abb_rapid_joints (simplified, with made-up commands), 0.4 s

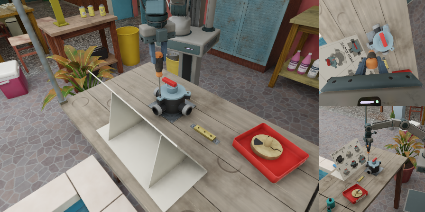R joints -18 50 11 49 -8 81 148, 677 252 268, 0 1 -100, -84 54 1, 30. Torso joints 593. Camera 1201 613 581, -63 -44 -65, -55 83 -3
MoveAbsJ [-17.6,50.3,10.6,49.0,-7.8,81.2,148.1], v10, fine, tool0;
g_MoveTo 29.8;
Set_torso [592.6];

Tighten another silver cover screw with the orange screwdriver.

MoveAbsJ [-16.9,50.5,13.2,46.4,-10.0,84.5,132.3], v40, fine, tool0;
g_MoveTo 20.1;
